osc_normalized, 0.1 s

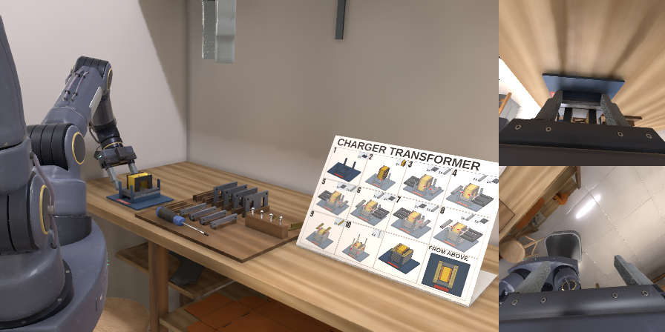R 346 -279 481, 0 0 -100, 0 -100 0, 110. L 197 664 40, 34 -47 -82, 81 59 0, 66. Base. Camera 260 -889 493, 20 95 -25, 98 -20 3

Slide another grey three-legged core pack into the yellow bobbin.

[0.000, 0.000, 0.000, 0.000, 0.000, 0.000, -1.00, -0.003, 0.003, -0.001, 0.000, 0.000, 0.000, -0.10, 0.000, 0.000, 0.000]
